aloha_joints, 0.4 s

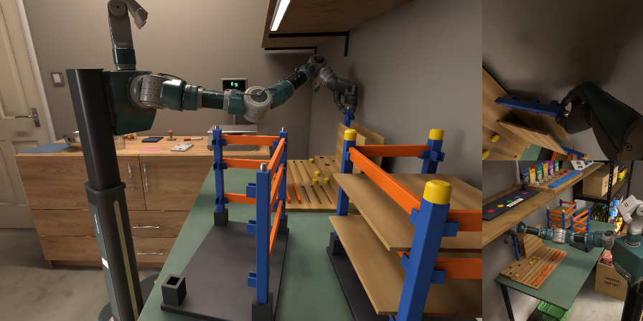R joints 73 51 -34 52 0 -98 11, 541 -656 262, -51 -38 -77, 60 -80 0, 3, tips 14 35 124, 17 61 125, 6 45 63, -10 42 56, -22 41 51. Torso joints 744. Base. Camera -472 -976 400, 73 61 -31, 63 -77 -2
[1.282, 0.883, -0.592, 0.912, -0.001, -1.718, 0.193, 0.03, 0.014, 0.035, 0.124, 0.017, 0.061, 0.125, 0.006, 0.045, 0.063, -0.010, 0.042, 0.056, -0.022, 0.041, 0.051, 0.744, 0.000, 0.000, 0.000]

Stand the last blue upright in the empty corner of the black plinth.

[1.377, 0.869, -0.607, 0.896, -0.033, -1.751, 0.123, 0.00, 0.020, 0.067, 0.108, 0.021, 0.030, 0.109, 0.006, 0.045, 0.063, -0.011, 0.042, 0.056, -0.021, 0.041, 0.051, 0.744, 0.000, 0.000, 0.000]
